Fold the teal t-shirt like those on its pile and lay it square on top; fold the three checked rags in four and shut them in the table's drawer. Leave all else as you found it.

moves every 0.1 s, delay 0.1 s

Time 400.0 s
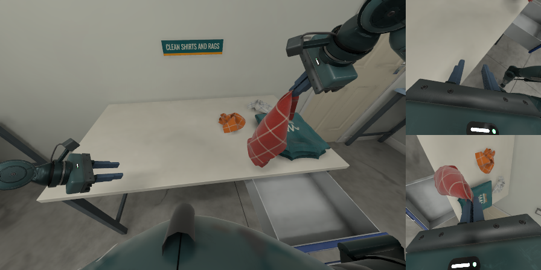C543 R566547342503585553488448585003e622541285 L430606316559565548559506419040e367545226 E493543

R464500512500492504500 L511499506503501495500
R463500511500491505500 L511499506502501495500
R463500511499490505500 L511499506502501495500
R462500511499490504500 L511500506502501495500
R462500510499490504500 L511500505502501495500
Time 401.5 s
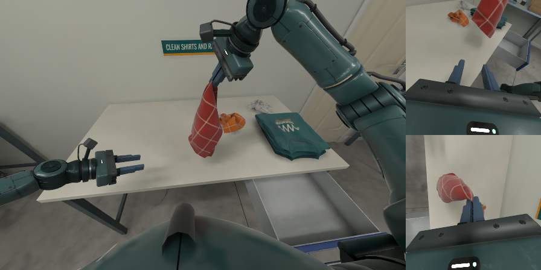C543 R510547355464583542462446575003e590541311 L445606325576543549555500416040e368553238 E493543

R500500500
hold
hold
hold
R501500500
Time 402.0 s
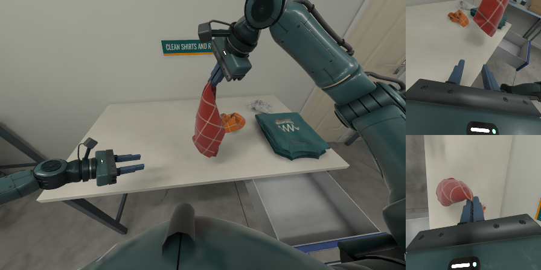C543 R510547355464583542463445575003e590541312 L445606325576543549555500416040e368553238 E493543

hold
hold
hold
hold
hold
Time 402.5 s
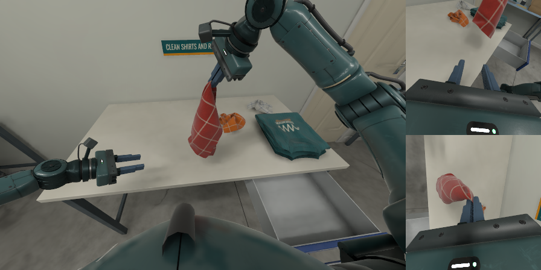C543 R510547355464583542463445575003e590541312 L445606325576543549555500416040e368553238 E493543

hold
hold
hold
hold
hold
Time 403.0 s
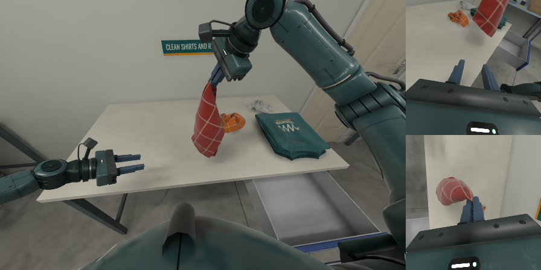C543 R510547355464583542463445575003e590542312 L445606325575543549555500416040e368553238 E493543

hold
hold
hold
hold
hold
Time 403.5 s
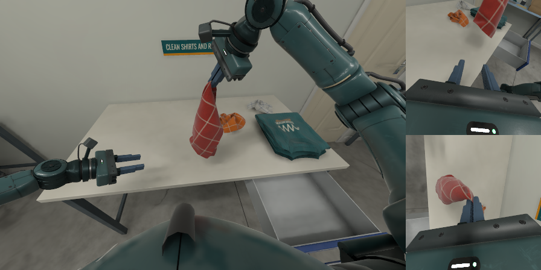C543 R510547355464583542463445575003e590542312 L445606325575543549555500416040e368553238 E493543

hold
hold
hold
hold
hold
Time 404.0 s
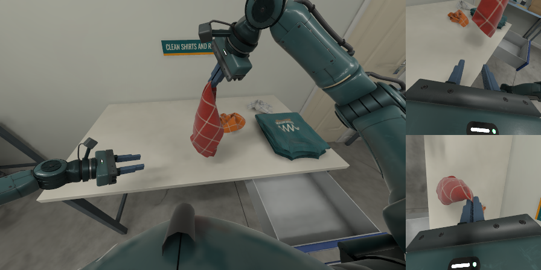C543 R510547355464583542463445575003e590542312 L445606325576543549555500416040e368553238 E493543

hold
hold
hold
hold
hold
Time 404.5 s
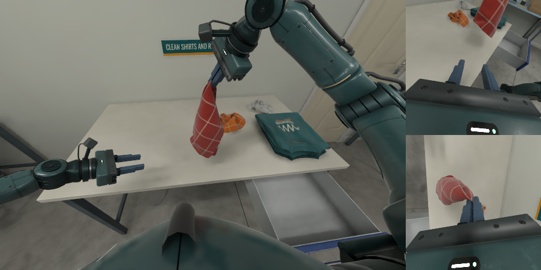C543 R510547355464583542463445575003e590542312 L445606325576543549555500416040e368553238 E493543

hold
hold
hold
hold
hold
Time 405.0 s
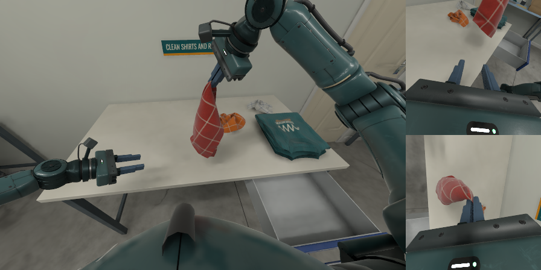C543 R510547355464583542463445575003e590542312 L445606325576543549555500416040e368553238 E493543

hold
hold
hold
R500500501501497499500 L502500501
R500500502501495498500 L503500502500501499500
R500500502502492498500 L505499502
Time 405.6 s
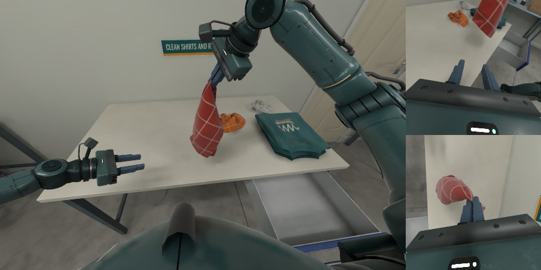C543 R510547355463583542460445573003e590542312 L446606325576543549555500416040e368553239 E493543

R500500502504490497500 L506499502500502500500
R500501502505489496500 L507499503
R500501503504488495500 L507499504500502500500
R500501503504488495500 L507499504
R500500503504488496500 L507498503501502500500
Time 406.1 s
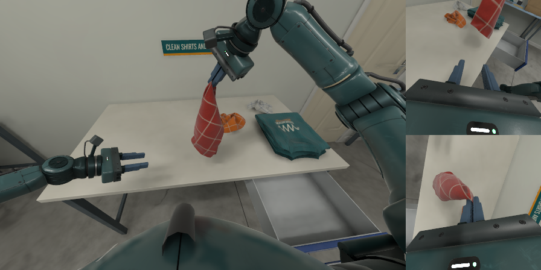C543 R510547357461583540443444561003e590542311 L449605327578543547552500414040e369554242 E493543

R500500502505488496500e504497498 L508498503
R500500502505487496500 L507499504500502499500
R500501502505487495500 L507499504500502499500
R500501503504488495500 L507499503500502500500
R500501503504488496500 L507498503500502500500
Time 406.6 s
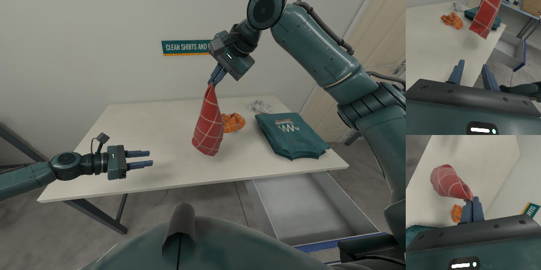C543 R510548358459583538428445543003e591541311 L453605329579542545549500413040e370556246 E493543

R500500502504488496500 L507498503
R500501502505488495500 L508499504500502500500
R500501503505488495500 L508499503
R500501503504487496500 L507499503500502500500
R500501502504487496500 L507498503500502499500
